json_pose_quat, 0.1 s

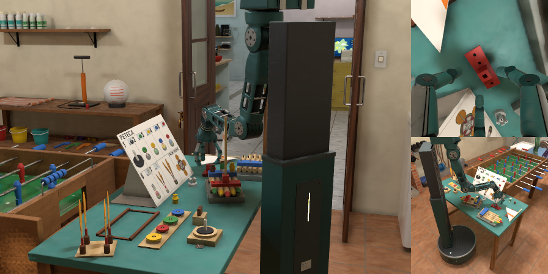R 491 -23 56, 0 0 -100, -97 25 0, 72, tips 0 -44 152, 38 22 153, -39 22 152. Base. Camera -1272 1100 668, 82 -52 -23, -54 -84 -1
{"arm": {"position": [0.491, -0.023, 0.056], "rotation": [0.002, -0.614, 0.790, 0.001], "gripper": 0.072, "thumb": [0.000, -0.044, 0.152], "index": [0.038, 0.022, 0.153], "middle": [-0.039, 0.022, 0.152]}, "base": [0.000, 0.000, 0.000]}

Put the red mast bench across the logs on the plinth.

{"arm": {"position": [0.490, -0.024, 0.036], "thumb": [0.000, -0.045, 0.153], "middle": [-0.038, 0.023, 0.152]}}
